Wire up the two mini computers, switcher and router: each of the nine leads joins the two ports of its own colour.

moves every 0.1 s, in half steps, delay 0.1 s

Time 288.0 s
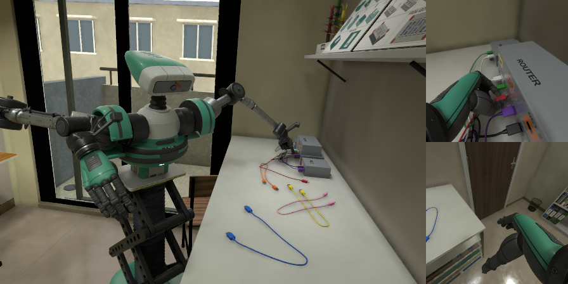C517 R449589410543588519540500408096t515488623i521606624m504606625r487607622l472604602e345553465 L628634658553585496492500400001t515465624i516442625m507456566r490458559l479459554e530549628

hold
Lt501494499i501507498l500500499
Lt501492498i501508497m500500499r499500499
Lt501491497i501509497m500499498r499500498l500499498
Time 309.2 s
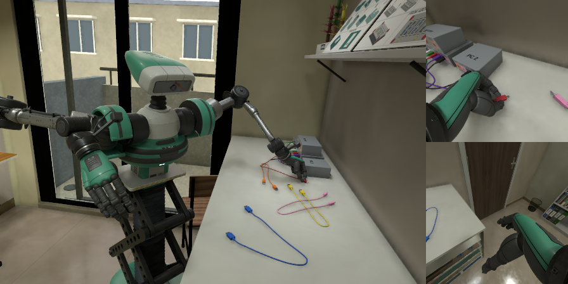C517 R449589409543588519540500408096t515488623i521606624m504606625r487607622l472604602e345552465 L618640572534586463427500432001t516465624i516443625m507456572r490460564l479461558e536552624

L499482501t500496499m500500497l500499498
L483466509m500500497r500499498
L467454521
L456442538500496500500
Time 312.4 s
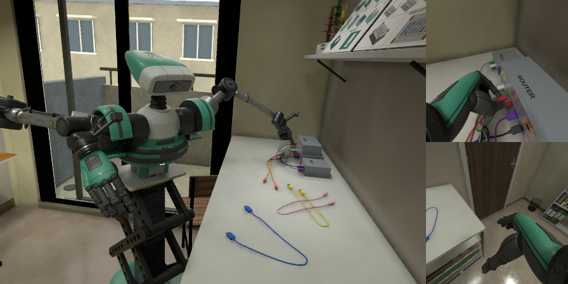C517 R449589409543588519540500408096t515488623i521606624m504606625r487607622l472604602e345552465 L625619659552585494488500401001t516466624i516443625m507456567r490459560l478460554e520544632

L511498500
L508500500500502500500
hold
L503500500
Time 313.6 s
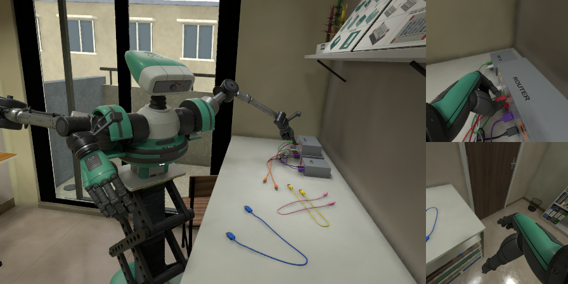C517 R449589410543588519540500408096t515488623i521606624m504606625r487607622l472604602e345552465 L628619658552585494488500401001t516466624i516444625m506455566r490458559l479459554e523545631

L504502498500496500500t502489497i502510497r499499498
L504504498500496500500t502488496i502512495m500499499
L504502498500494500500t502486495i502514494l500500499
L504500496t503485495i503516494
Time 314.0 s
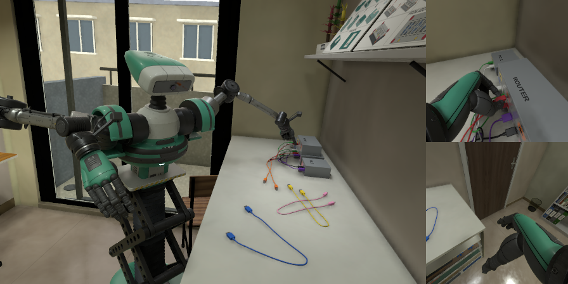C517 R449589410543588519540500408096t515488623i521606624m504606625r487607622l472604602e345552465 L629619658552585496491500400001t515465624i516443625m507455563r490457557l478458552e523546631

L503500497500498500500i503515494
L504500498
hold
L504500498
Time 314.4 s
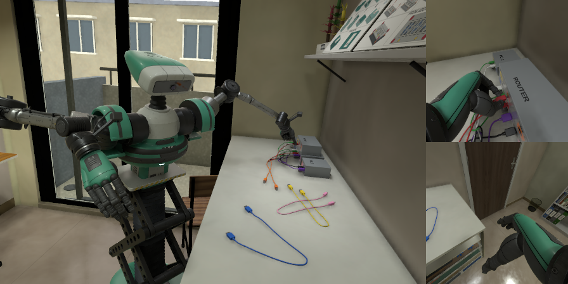C517 R449589410543588519540500408096t515488623i521606624m504606625r487607622l472604602e345552465 L629619658552585497494500400001t516465624i517444625m507455563r490457556l478458551e524546631

Lt503481493i502519492
L507502495499494499500t504473488i504526486
L507504493499488499500t505472488i506527486
L508506491500486500500i506528486
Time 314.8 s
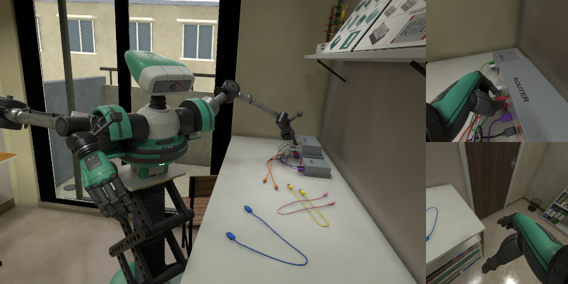C517 R449589410543588519540500408096t515488623i521606624m504606625r487607622l472604602e345552465 L629619658552585497494500400000t515465624i516444625m507455563r490457556l478458551e524546631

L512506490500486500500t505472488
L515506490500488500500
L518508489500490500500
L519510491500494500500
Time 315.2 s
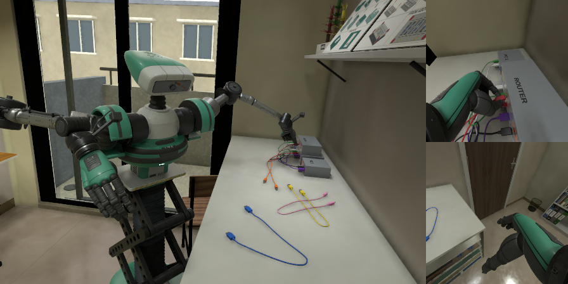C517 R449589410543588519540500408096t515488623i521606624m504606625r487607622l472604602e345552465 L629619657552585503506500400000t514463624i516443625m507455563r490457556l478458551e527548629

L519512491
L520508494499500499500
L520504494t505473487
hold
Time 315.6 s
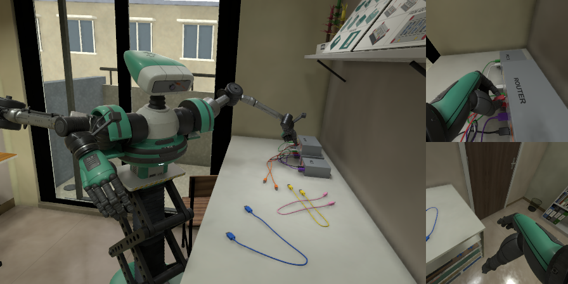C517 R448589410543588519540500408096t515488623i521606624m504606625r487607622l472604602e345552465 L630620657552585506510501401000t513462623i516442625m507455563r490457556l478458551e529550629

hold
hold
Lt508476489i506531484
hold
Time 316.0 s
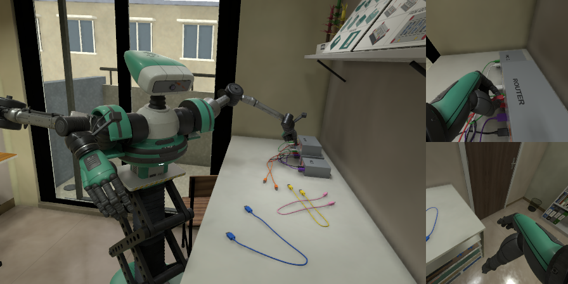C517 R449589410543588519540500408096t515488623i521606624m504606625r487607622l472604602e345552465 L631620657552585506511500401000t510460622i516441626m507455563r490457556l478458551e530550629

L514506494
L515504495
L515502495
hold
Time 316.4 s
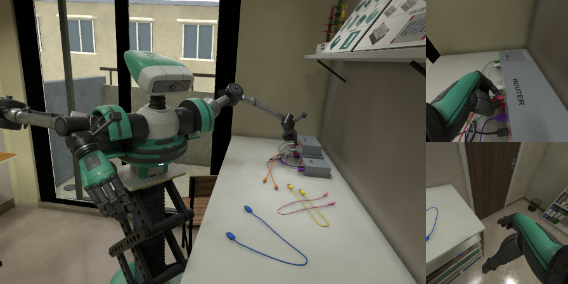C517 R449589410543588519540500408096t515488623i521606624m504606625r487607622l472604602e345552465 L631619657552585506511500401000t510460622i516441626m507455563r490457556l478458551e530550629

L515506495
L514510494
L512508492
L514508491t510477490
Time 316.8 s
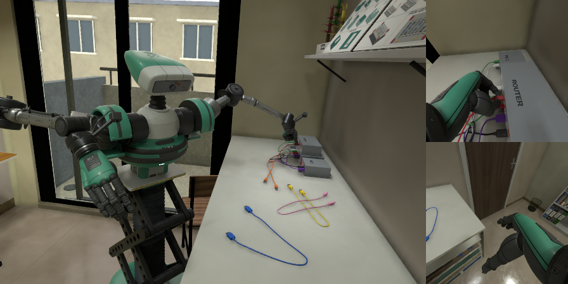C517 R449589410543588519540500408096t515488623i521606624m504606625r487607622l472604602e345552465 L631619657552585506510500401000t510460622i516441626m507455563r490457556l478458551e530550629

L514508491
hold
hold
hold
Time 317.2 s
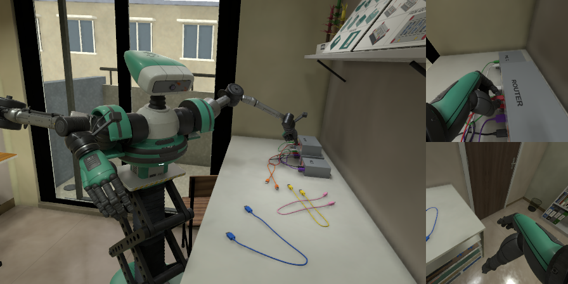C517 R449589410543588519540500408096t515488623i521606624m504606625r487607622l472604602e345552465 L632619657552585506511500401000t510460622i516441626m507455563r490457556l478458551e530550629

hold
L515506492
hold
L515508492
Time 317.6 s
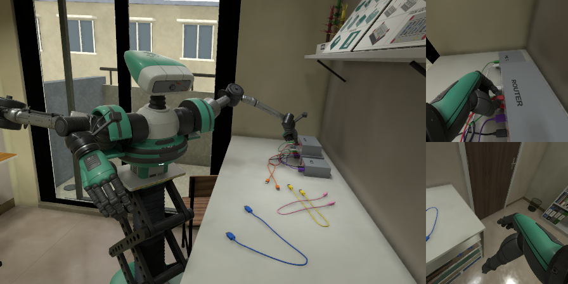C517 R449589410543588519540500408096t515488623i521606624m504606625r487607622l472604602e345552465 L632619657552585506511500401000t510460622i516441626m507455563r490457556l478458551e530551628

L517510491
hold
hold
L507506498497512500500t506488496i503517494
L500500503499520499500t501500500i500501500
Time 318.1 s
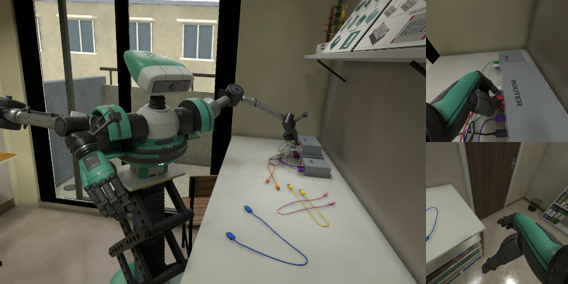C517 R448589410543588519540500408096t515488623i521606624m504606625r487607622l472604602e345552465 L632619657552585505510500400000t510460622i516441626m507455563r490457556l478458551e530551628

L500500503500518500500t500501500i500499500
L501502501500514500500t499501500i499499500
L499502501500510500500t500502499i500499499
L499496501500506500500i500498499
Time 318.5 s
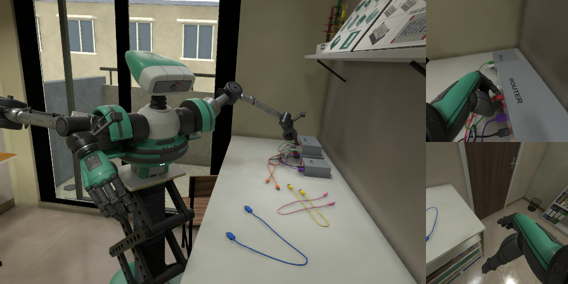C517 R449589409543588519540500408096t515488623i521606624m504606625r487607622l472604602e345552465 L632619657552585499497500400001t510462622i516438626m507455563r490457556l478458551e527548629

L496486502500504500500t500502500
L490472502500506500500t500504501i499497500m500500501r500500501l500500501
L479458499500508500500t503508502i499495500m500502504r500502503l500502504
L466448493500510500500t504508502m500503505r500501503l500501503
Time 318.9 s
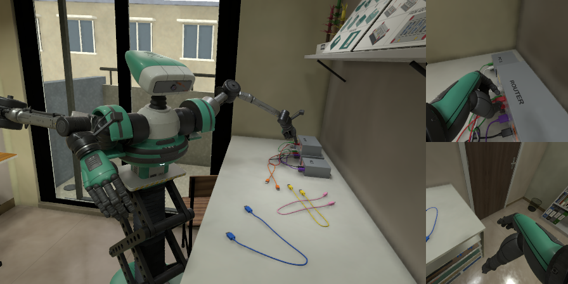C517 R449589409543588519540500408096t515488623i521606624m504606625r487607622l472604602e345552465 L630615657552585497493500400006t510466622i516435626m507455564r490457557l478458552e525546630

L448448477499512501500t504506501m500500505r500502506l501501505
L433452460500516503500t502504501m500500504r500500504
L429464445501516501500r500500503l500500503e424456503
L428476436499514501500t501501500m500500502r500500502l500500502e426466500
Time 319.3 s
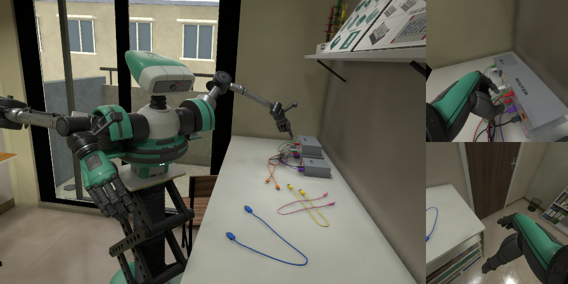C517 R449589410543588519540500408096t515488623i521606624m504606625r487607622l472604602e345552465 L618605651551586492484501401015t514474624i515432625m507457570r490459563l478460557e512535631

L431488433499514501500m500500502r500500502e428484507
L434496430499516501500m500500502e426514524
L436502430500516503500m500500502r500501501e427552544
L439506433500516503500m499500502r500501501l501501501e430600558
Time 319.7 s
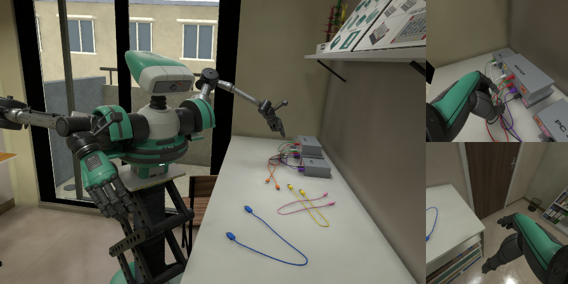C517 R449589409543588519540500408096t515488623i521606624m504606625r487607622l472604602e345552465 L603602636549586487473500404015t515474624i515432625m507457572r490459565l478460559e496532633

L451506444499516501500e443630556
L463506455500518500500e459646544
L476506467501516501500e477628528
L491502483e495570512
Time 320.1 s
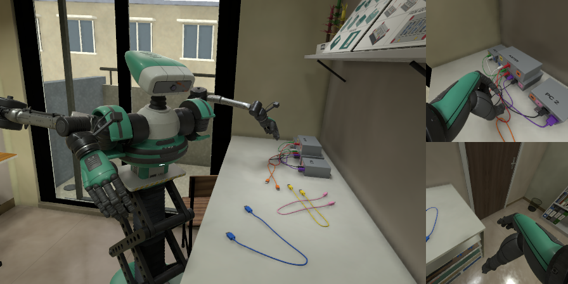C517 R449589410543588519540500408096t515488623i521606624m504606625r487607622l472604602e345553465 L593604625547586481462500408015t515474624i515432625m506457574r490460566l479461560e483557645

hold
hold
hold
B500500496
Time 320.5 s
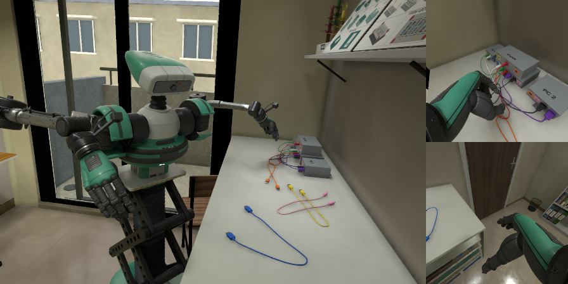C517 R449589409543588519540500408096t515488623i521606624m504606625r487607622l472604602e345553465 L592604624546587480460500408015t515474624i515432625m506457574r490460566l479461560e483566646

L500500500 B498499483
B496498465
B494496450
B493496444
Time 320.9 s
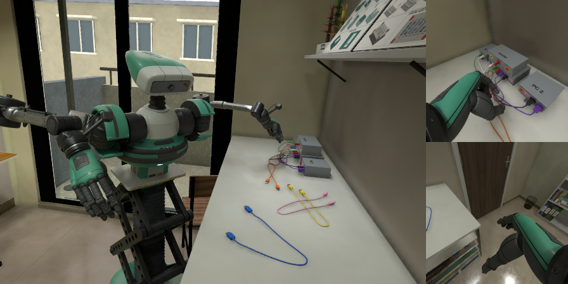C517 R439589410544588516533500406096t515488623i521606624m504606625r487607622l472604602e340553470 L597605613544587477454500411015t515474624i515431625m506457574r490460566l479461560e487566644

B493497448
B495498461
B498499480
hold
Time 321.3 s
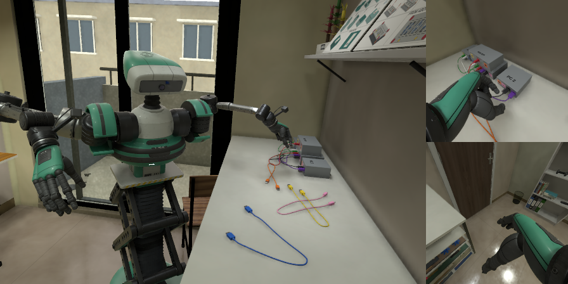C517 R417589412546588509520500402096t515488623i521606624m504606625r487607622l472604602e327553487 L601604592541587471442500419015t515474624i515432625m506457574r490460566l479461560e499566637

hold
hold
hold
L503500456506510508500
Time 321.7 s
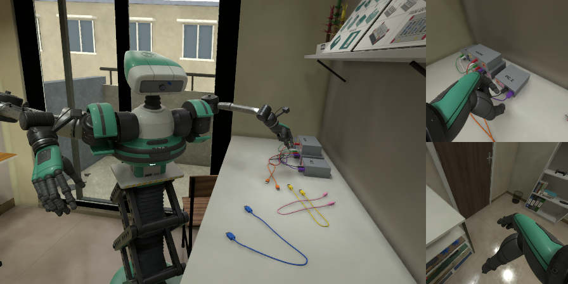C517 R417589412546588510520500402096t515488623i521606624m504606625r487607622l472604602e327553488 L602604591541587471442500419015t515474624i515432625m506457574r490460566l479461560e499566636

L506502411512520517500
L511506391516526518500e597486472
L511510391515526516500e594496467
L509516396513530512500e586502463
